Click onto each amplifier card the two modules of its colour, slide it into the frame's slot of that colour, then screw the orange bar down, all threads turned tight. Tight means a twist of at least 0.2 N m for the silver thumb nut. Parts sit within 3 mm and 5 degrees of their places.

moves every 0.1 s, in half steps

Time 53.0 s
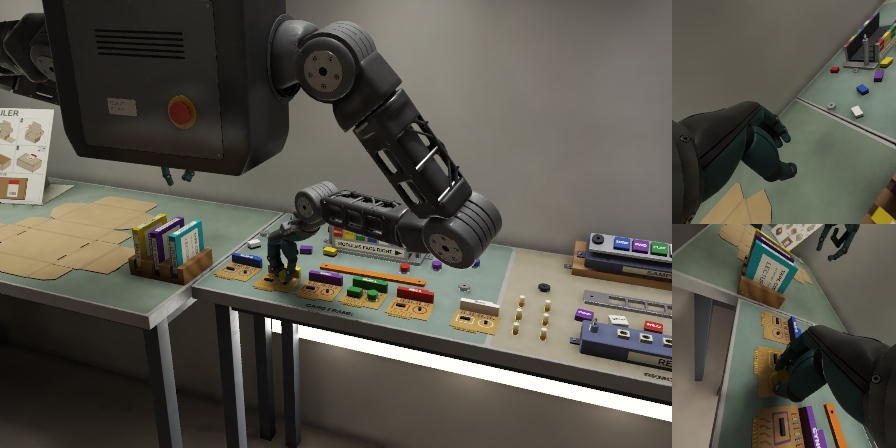C522 R469650557500600499434500576015t515531624i524560625m506562625r490542556e549589476 L397615623500600500435500424033t515477625i524429625m507429625r490460566e310531563

R500514512
R498512508
R497510507
hold
R500506500
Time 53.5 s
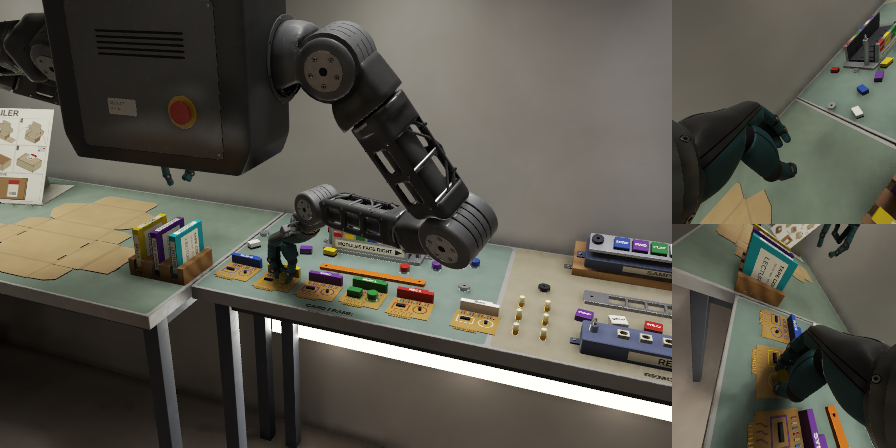C522 R469652559500600499434500576015t515530624i524560625m506561625r490542556e548590478 L397615623500600500435500424033t515477625i524429625m507429625r490460566e310531563

hold
R502506499
hold
hold
Rt503528489i497485495m500487494r500501500
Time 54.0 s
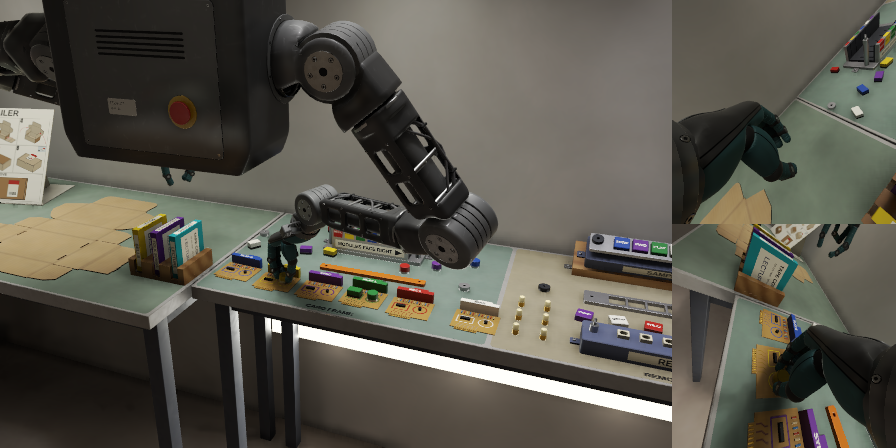C522 R469652559499600499434500576015t515530624i524560625m506561625r490543556e548590478 L397615623500600500435500424033t515477625i524429625m507429625r490460566e310531563

R502508499t504531487i497483494m500485493
R501510497
R502514496t504531487i496483493
R503520493
R505524492
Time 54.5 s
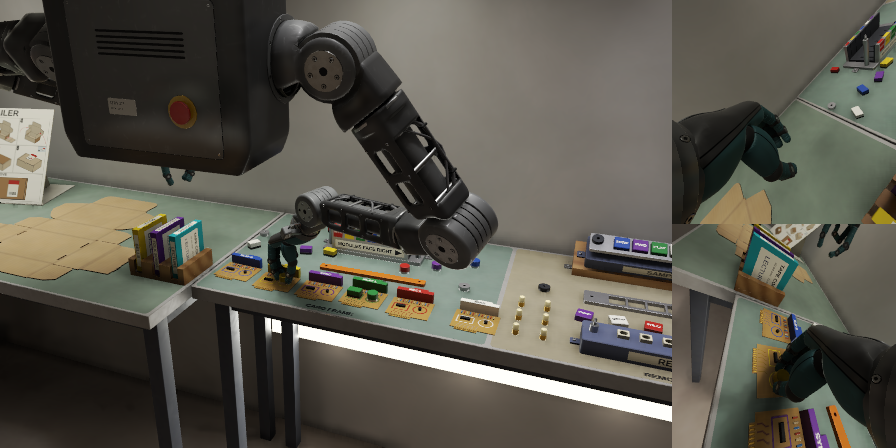C522 R469653559499600500434499576015t516531624i524559625m507561625r490543556e548590477 L397615623500600500435500424033t515477625i524429625m507429625r490460566e310531563

R505528490
R509532488499500498500t503531487i497484494
R507530489
hold
hold
R503516493t501517495i498492497m499492497
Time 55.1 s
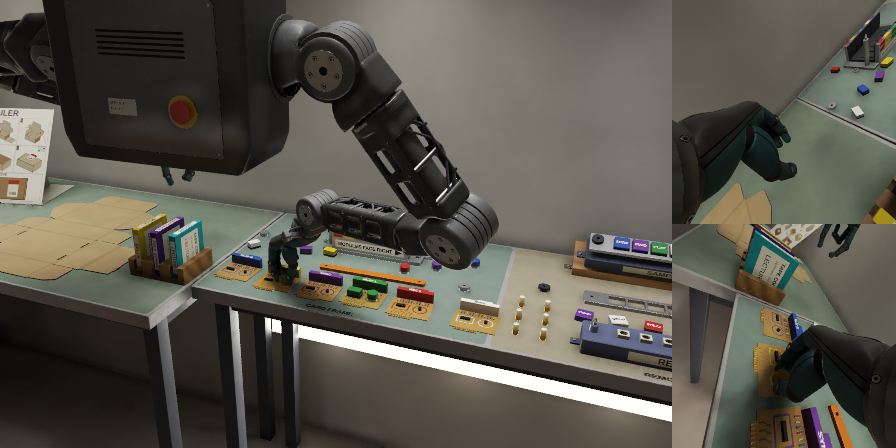C522 R469654559499600501434498576014t516531624i524559625m507561624r490543556e548590476 L397615623500600500435500424033t515477625i524429625m507429625r490460566e310531563

R501506497t500501500i500499500m500499500
R502502499t500498500i500502500m500502500
R502496496t500496500i500504500m501504500
R502472496t500491500i500512500m500510500r500499502
R501446497t500491500i499513499m500511500r500498506
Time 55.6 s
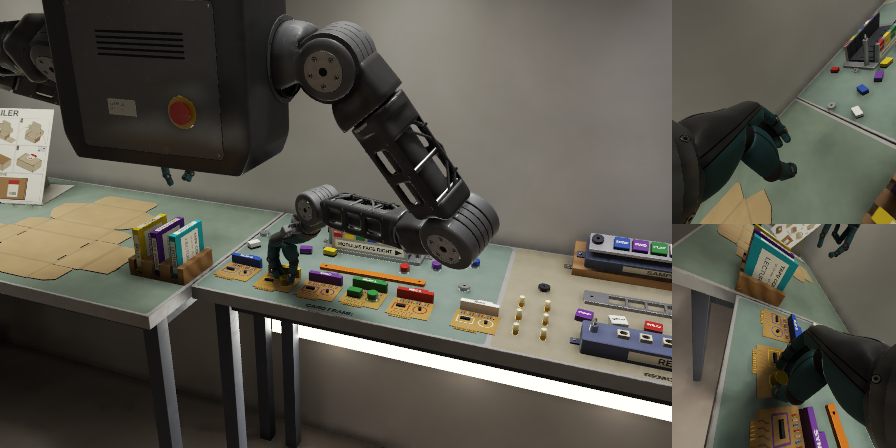C522 R470651558500600499434500576031t515523624i524569626m507569625r490543557e548589477 L397615623500600500435500424033t515477625i524429625m507429625r490460566e310531563

R501452502t500495500i499507500m499506501r500497507
Rt500499500m500501500r500498506
Rt500501500i500499500m500499500r500499504
hold
R500500500
Rt500499500i500502500m500499500r500500501
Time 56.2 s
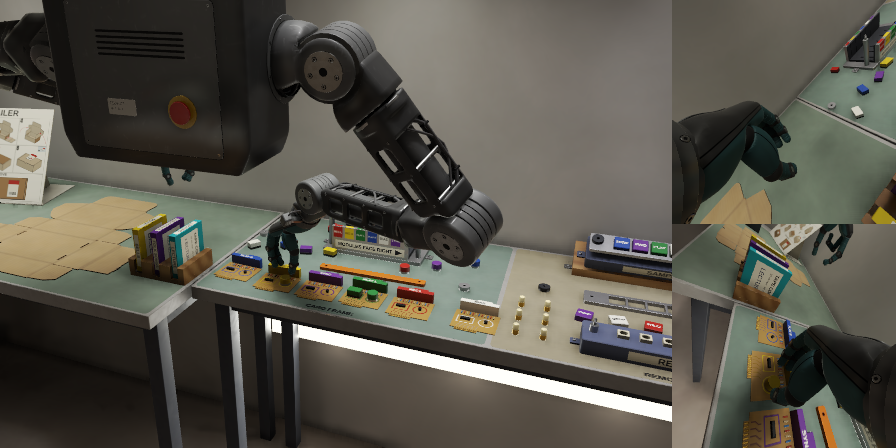C522 R470646558500600500434500576036t515521624i524572625m507573625r490540565e549588477 L397615623500600500435500424033t515477625i524429625m507429625r490460566e310531563

Rt500492501i499510502m499491496
Rt499481502i495521502m498479480
Rt500473500i495527499m499474461
Rt500476497i494521496m501483458
hold
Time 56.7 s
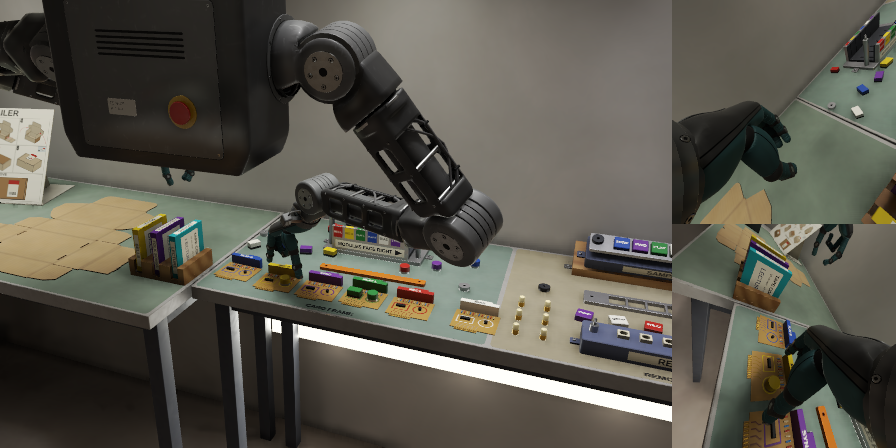C522 R470646558500600499434500576066t515492624i517602625m506544580r490540566e549588477 L397615623500600500435500424033t515477625i524429625m507429625r490460566e310531563

Ri497504498m501498492
Rm500500497
hold
Ri500504499
hold
hold
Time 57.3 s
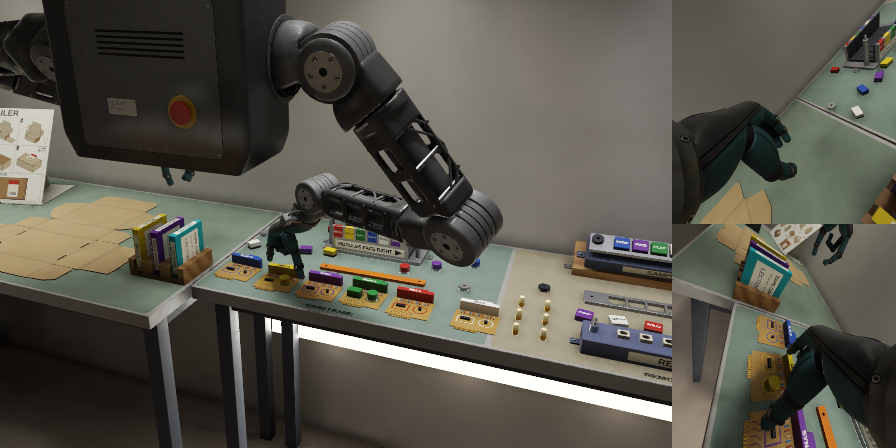C522 R470646558500600499434500576072t515488623i515605624m506544575r490540566e549588477 L397615623500600500435500424033t515477625i524429625m507429625r490460566e310531563

hold
hold
R503494505t500517502i500489502
R506488510500504500500
R513484520498526501500t500514501i500486501
R517486527497550502500t500510500i500489500
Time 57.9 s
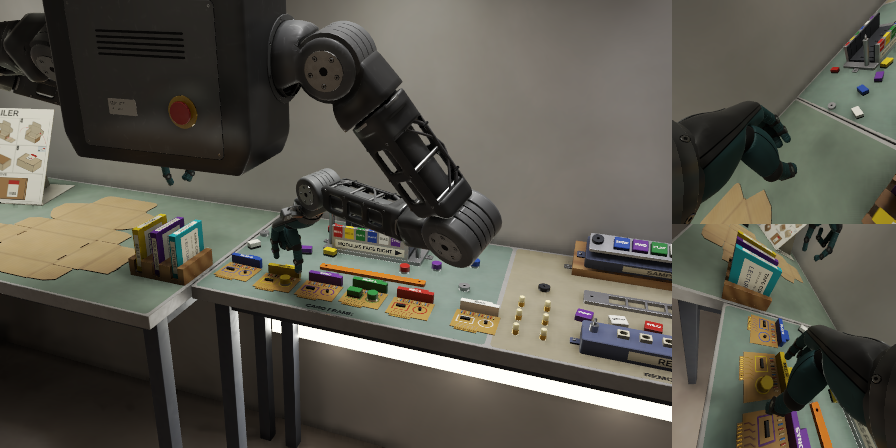C522 R472644561499600499443501582047t515505625i515590626m506544575r490540566e549589477 L397615623500600500435500424033t515477625i524429625m507429625r490460566e310531563

R519490531497566502500t500510500i500490500
R523492533497570502500t500511500i500490500e445534482
R524494535497570502500t500509500i500490500
R524496535497570502500t500505499i500494499m500500499r500500499
R523498533498570504500t500500499i500496500r500501500
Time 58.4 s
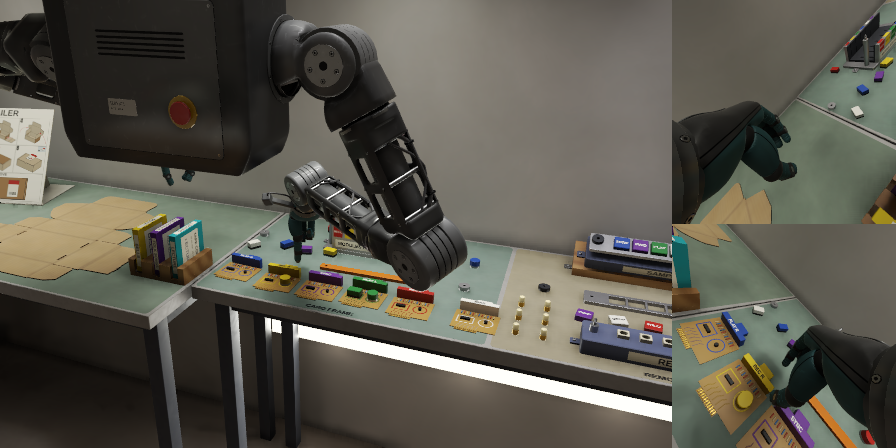C522 R477642570495600497500503600027t515518624i515576625m506544574r490540566e535597473 L397615623500600500435500424033t515477625i524429625m507429625r490460566e310531563

R523500533498570504500t500506499i500491499
R523500533498570504500t502518496i502479495m500500497r500500498
R523500533498570504500t500505500i500495499m501500500r500499500
R523500533500570504500t500494501i499509501m500500501e426520524
R523502533500568504500t499489502m500500502e434516531
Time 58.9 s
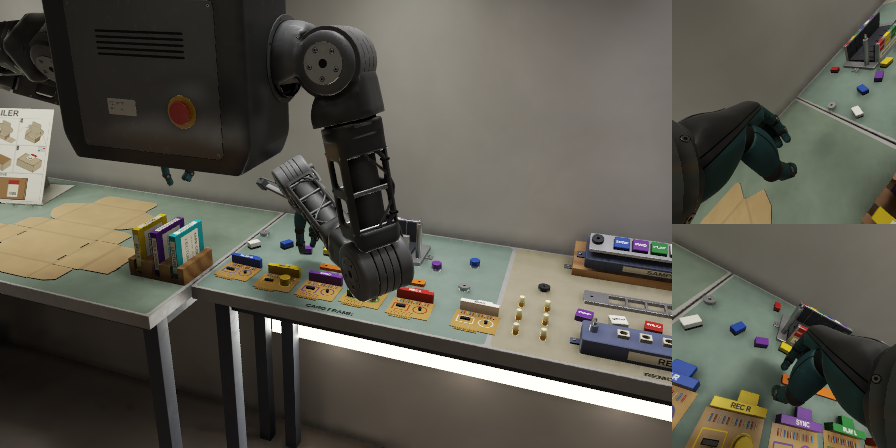C522 R482642578489599500557506582020t515523624i515571625m506544574r490540566e515604475 L397615623500600500435500424033t515477625i524429625m507429625r490460566e310531563

R522502531500568504500e461510547
R522502531500570504500e482504563
R523502533502570503500e476502561
R523504533502570503500e452502553
R519506531503568505500
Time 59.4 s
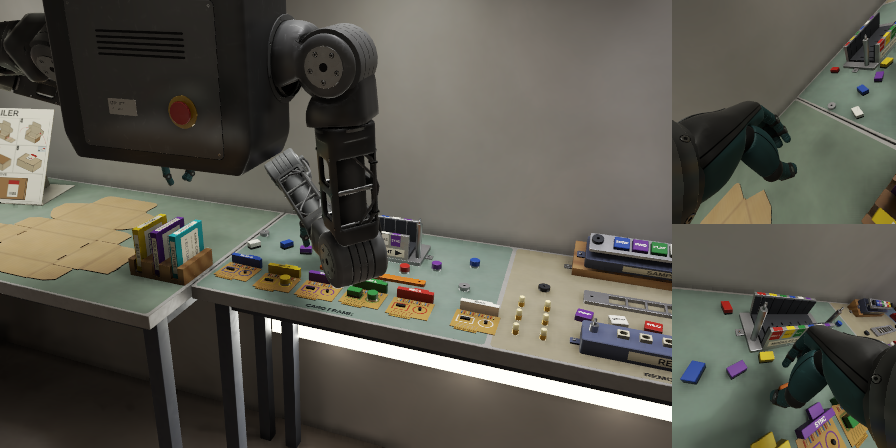C522 R488643586488599508593509535026t515519624i515575625m506544574r490540566e506606488 L397615623500600500435500424033t515477625i524429625m507429625r490460566e310531563

R520506532503568505500e441498553
R520506532504568502500e469492564
R520508532504570502500e496486575
R520510532504570502500e510480578
R520514530504568502500e510478574
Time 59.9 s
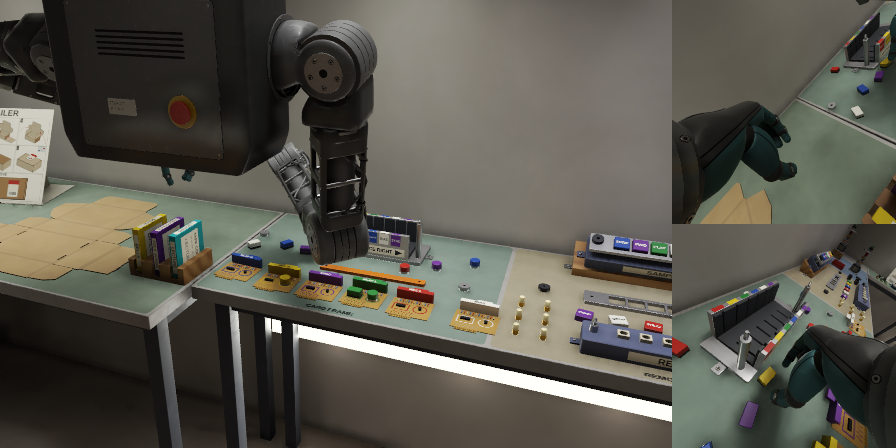C522 R493645595493598517596511476026t515519624i515575625m506544574r490540566e499603504 L397615623500600500435500424033t515477625i524429625m507429625r490460566e310531563

R514514522503556501500e508482559
R508514514503540501500e505486539
R503510505502522499500e503492520
hold
R500502500500500500500
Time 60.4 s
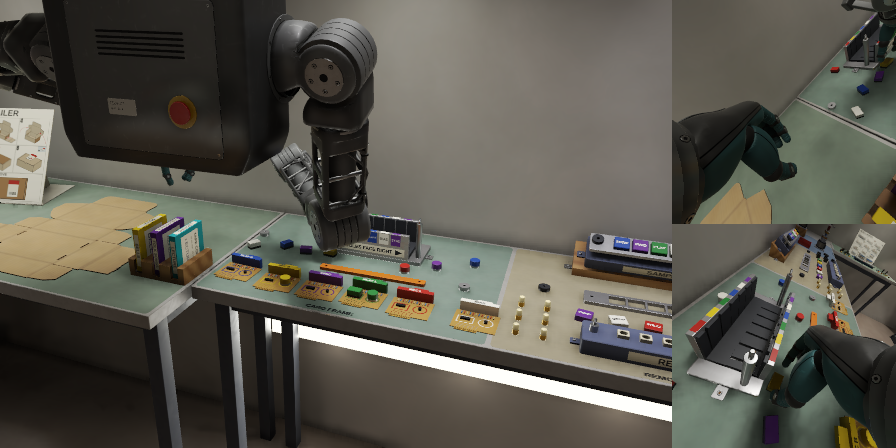C522 R495648597498598520588511453026t515519624i515575625m506544574r490540566e500600513 L397615623500600500435500424033t515477625i524429625m507429625r490460566e310531563

R500500500
hold
R500508500t500506500i500496500
R499522503e515498505
R499532503t500505500e519496507
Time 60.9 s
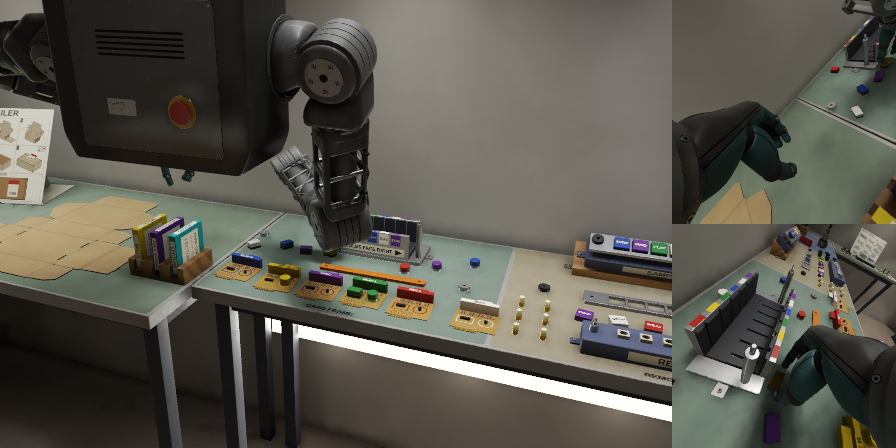C522 R495650598498598520588512454019t515524624i515572625m506544574r490540566e501600514 L397615623500600500435500424033t515477625i524429625m507429625r490460566e310531563

R504532502t500504500i500497500e512498504
R500526500501502502500t500504500i500497500e502500499
Rt500504500i500497500e499500498
Rt500499500i500501500
Rt500505498i500495499m500500499
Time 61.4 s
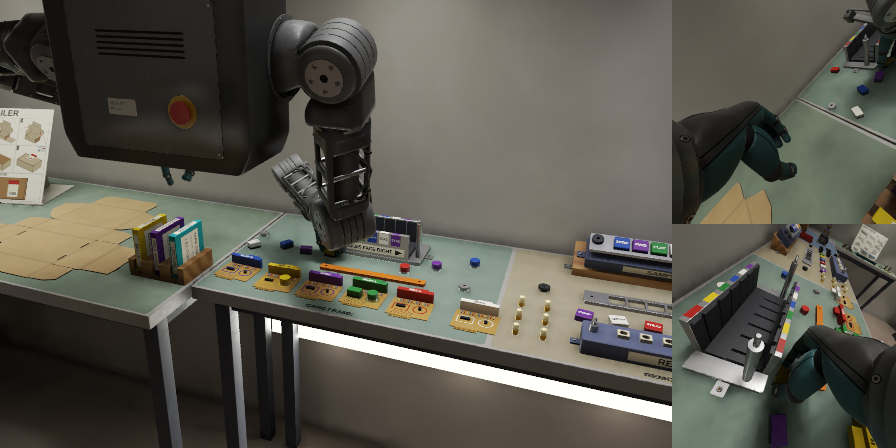C522 R495654598497598521587512453016t515526625i515570625m506544574r490540566e502600514 L397615623500600500435500424033t515477625i524429625m507429625r490460566e310531563

Rt501512497i501488498m500500497r500500497
Rt501517495i502484496
Rm500500497r500500497
Ri502484496m500500497r500500497
Rt501513497i501487497m500500497
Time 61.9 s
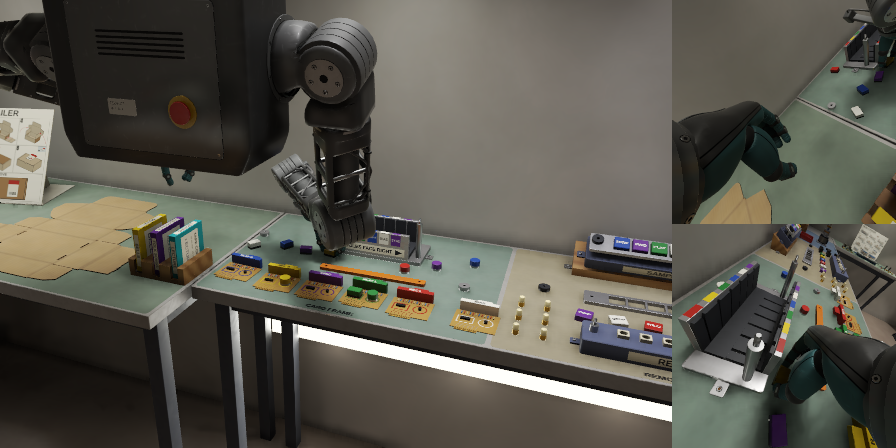C522 R495654598497598521587512453012t515529624i515568625m506544569r490540561e502600514 L397615623500600500435500424033t515477625i524429625m507429625r490460566e310531563

Rt501508498i501492498m500500497r500500497
Rt501506499i501494499m500500497r500501497
Rm500500497
Rm500500497r500501498
Rt500507499m500501498r500501499
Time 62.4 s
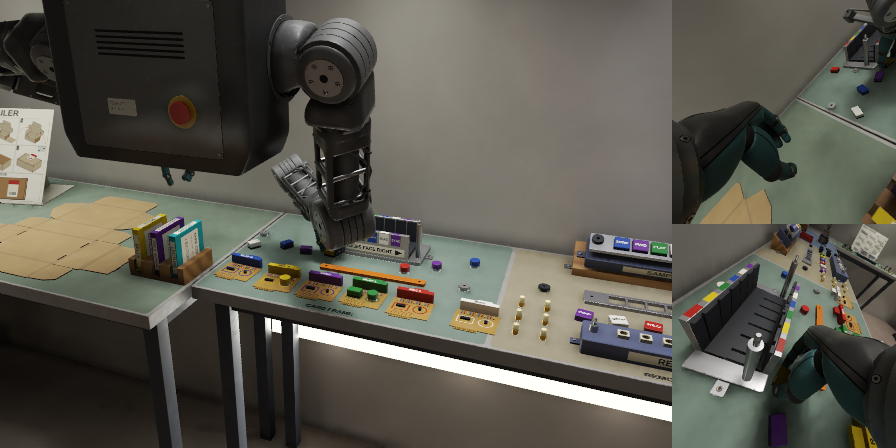C522 R495654598497598521587512453014t515528624i515569625m506544564r490541557e502600514 L397615623500600500435500424033t515477625i524429625m507429625r490460566e310531563

hold
Rr500502499
hold
hold
R500496500
R500486500500496500500
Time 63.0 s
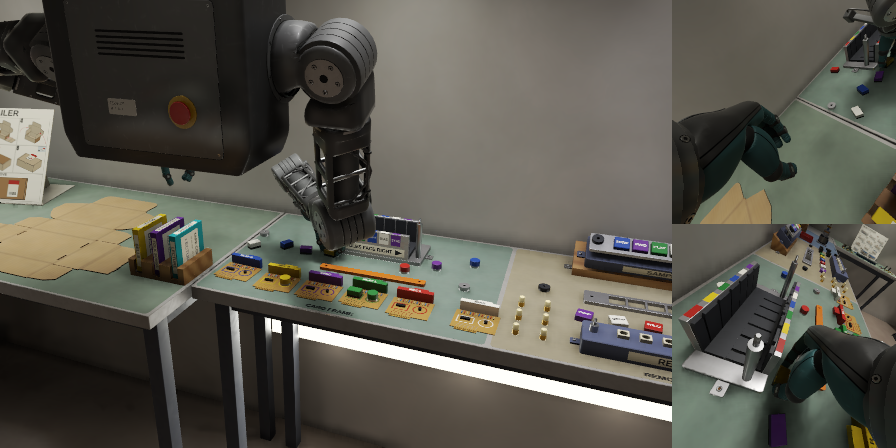C522 R495654598497598521587512453014t515528624i515569625m506545564r490543556e502600514 L397615623500600500435500424033t515477625i524429625m507429625r490460566e310531563

R492470498500484500500
R476456491500472500500
R442458482500458500500
R412470474500450500500
R394492469500446500500
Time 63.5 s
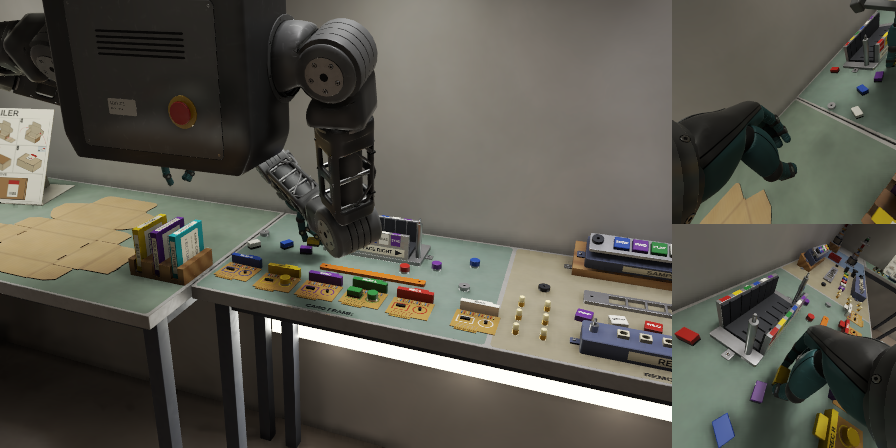C522 R482645594491598519598513483014t515528624i515569625m506545564r490543556e504601510 L397615623500600500435500424033t515477625i524429625m507429625r490460566e310531563

R397510469500448500500e497506483
R417526476500450500500
R444534485498456501500t501507498i501492498
R471532492498472501500t501509498i501490498m500500499
R491526496t501506498i501493498
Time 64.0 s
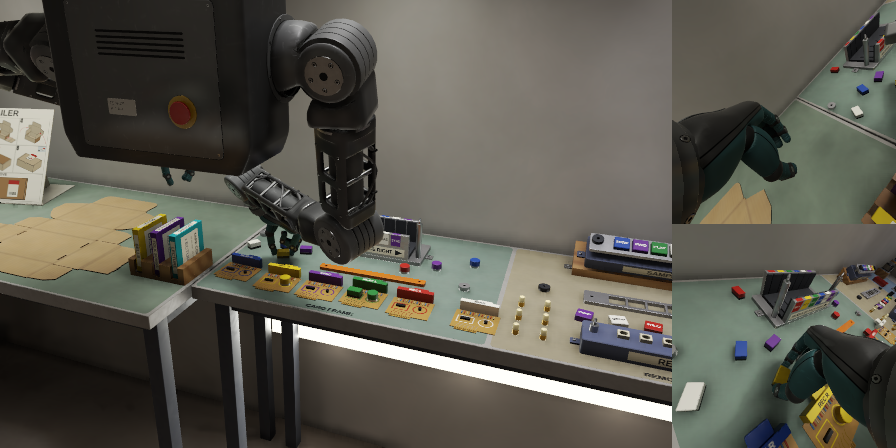C522 R466652589485598514598512517014t515528624i515569625m506545563r490543556e505602507 L397615623500600500435500424033t515477625i524429625m507429625r490460566e310531563

R500522500501498502500
R501518502
Ri500494499m500500501
R500504500
Rt501509498i501493499
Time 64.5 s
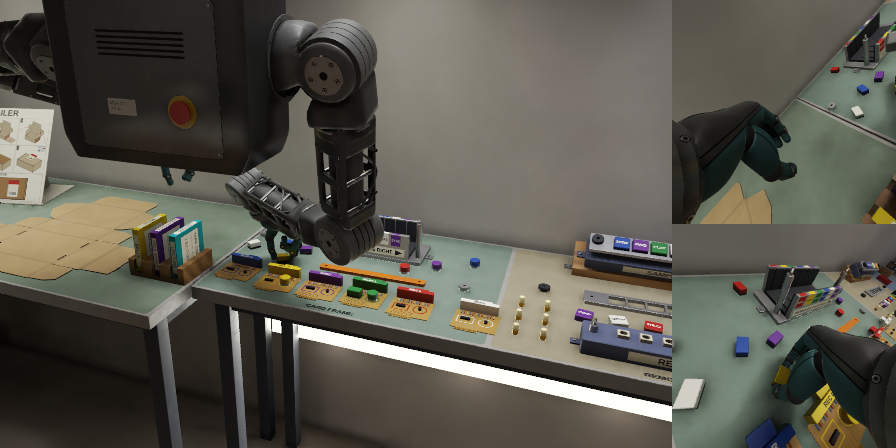C522 R466654589484598515598513517014t515527624i515568625m506545564r490543556e505603506 L397615623500600500435500424033t515477625i524429625m507429625r490460566e310531563

Rt501510498i501492498m500500499
Rt501512497i501490498
Rt500506499i500495499
R500502500t500499500i500500501m500500501
R499500498t500497500i500502500
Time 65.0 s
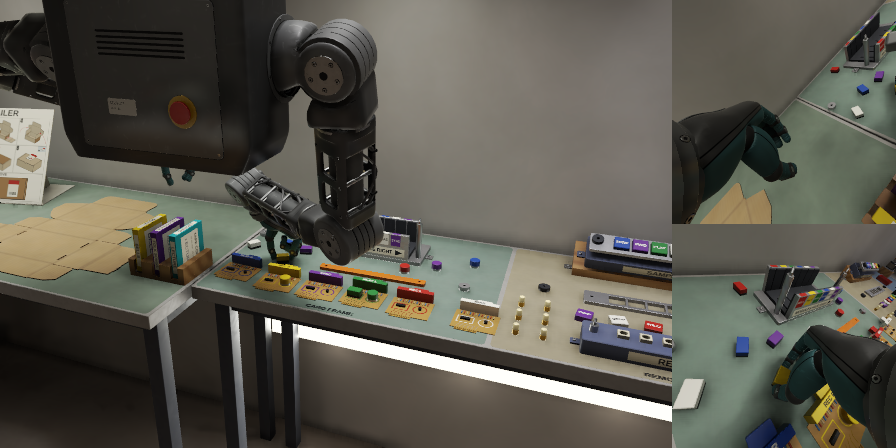C522 R466654589485598515598513517016t515526624i515568625m506545563r490543556e504603506 L397615623500600500435500424033t515477625i524429625m507429625r490460566e310531563

Rt500496500i500505500
R502498499t500496500i500505500
R503494501
R503480501t500497500
R500458500m500499505r500498504
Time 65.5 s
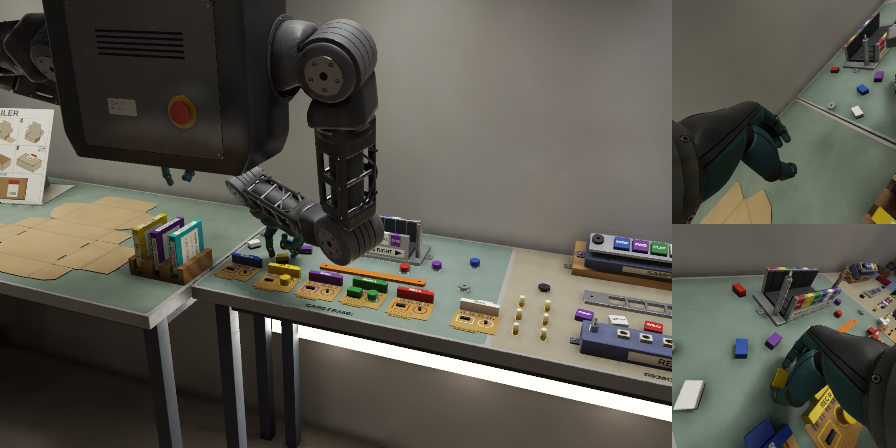C522 R466652589484598514598513517023t515521624i515573625m506545564r490543556e505603506 L397615623500600500435500424033t515477625i524429625m507429625r490460566e310531563

R498454501t500498500i500501500m500500506r500499505
R498472501m500500506r500499505
Rm500500505r500499505
Rt500499500m500499504r500499504
Rr500499503
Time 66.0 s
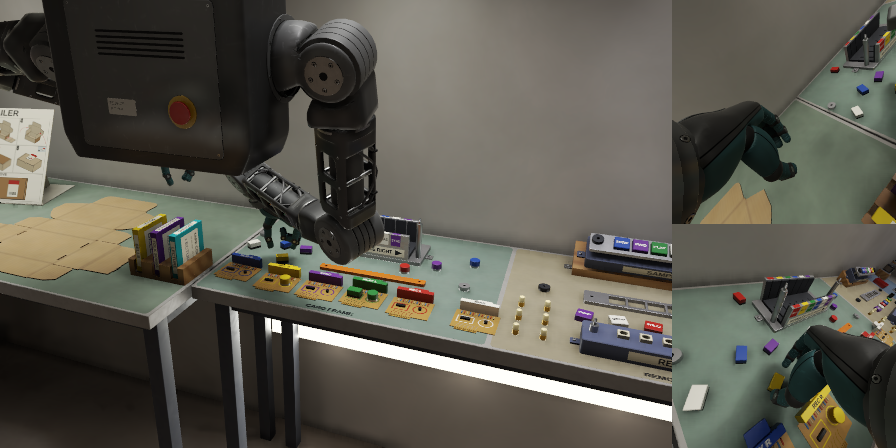C522 R466647589484598514598513517025t515519624i515574625m506543573r490541565e505602506 L397615623500600500435500424033t515477625i524429625m507429625r490460566e310531563

hold
Rt500496501i501505501m500500505
Rt500487502i503515502m499505523
Rt500477500i504521501m498529544
Rt500475498i506524498m498554543
Rt500482497i506516497m499551524
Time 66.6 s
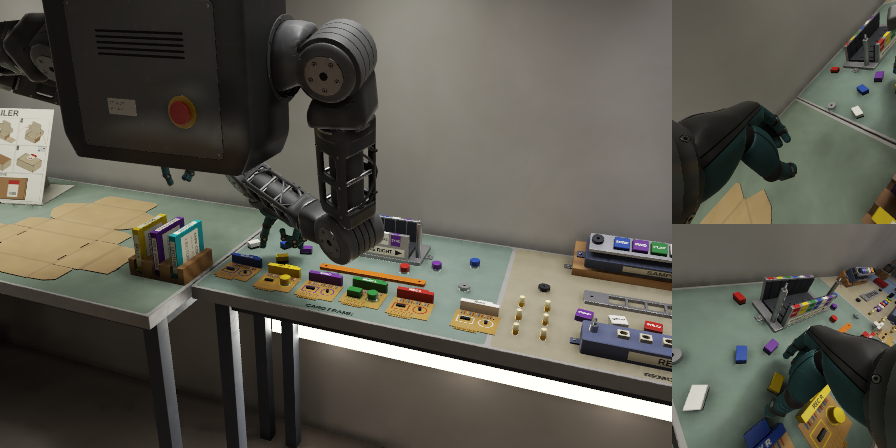C522 R466647589484598514598513517073t515497625i520598626m504571620r490540565e505602506 L397615623500600500435500424033t515477625i524429625m507429625r490460566e310531563

Rm503534505
Rm502515500
hold
hold
hold
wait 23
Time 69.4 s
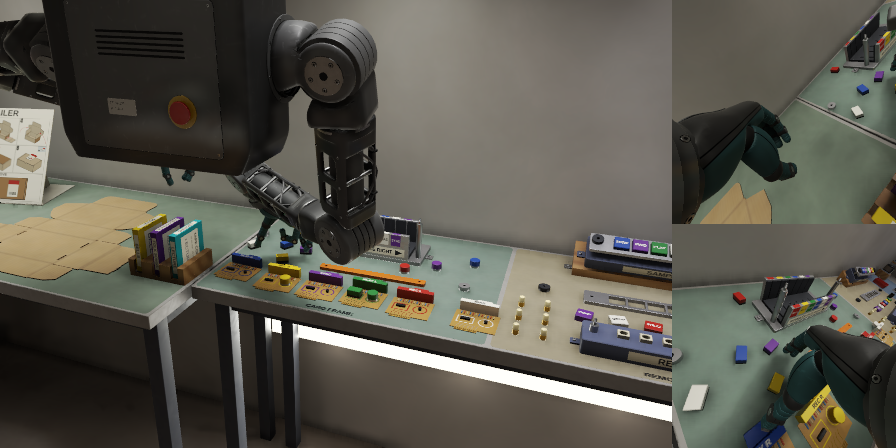C522 R466647589484598514598513517096t515488623i523603625m506606625r490540565e505602506 L397615623500600500435500424033t515477625i524429625m507429625r490460566e310531563

R503476501t500504501i500499500m500498500e508496509 L511498495
R507448503500498500500t500517502i500489501m500488500e511494514 L523496488
R516420511501490497500i500490500e522490521 L541500482502494499500
R525406518500478496500t500512500i500493499m500489500e534488529 L549508477502488499500
R538400524499472494500t500509500i500493499m500488500e548482532 L556514473502482499500
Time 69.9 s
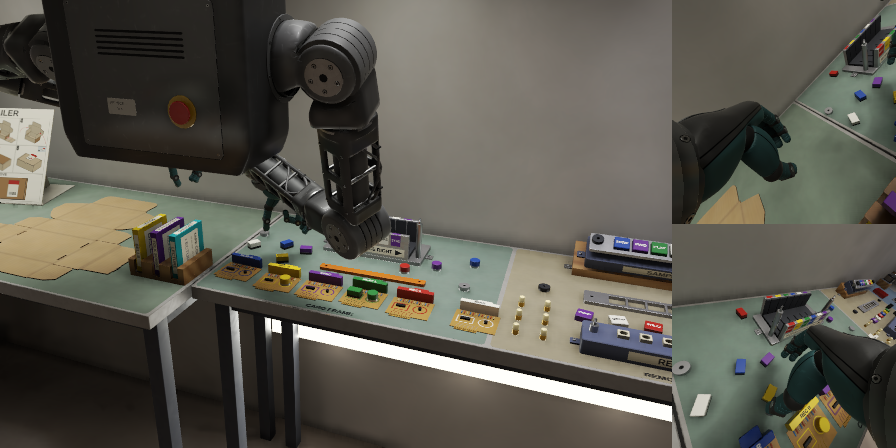C522 R468633591485598514596512524073t515505625i523592626m506594626r490540565e509601510 L404616620500600500438501421033t515477625i524429625m507429625r490460566e312535565

R553406529499468494500t500511500i500490500m500488500e555478532 L557518475502480499500
R565414533500468496500t500512500i500489500m500488500e563474527 L557518475502480499500
R575424534500468496500t500510500i500489500m500488500e568472519 L554522474503480501500e536558528
R584434531500468496500t500499500i500497500m500499500e575470511 L554520474503480501500
R593444525499468494500t501504499i500497499m500497499e579468499 L554522474503480501500
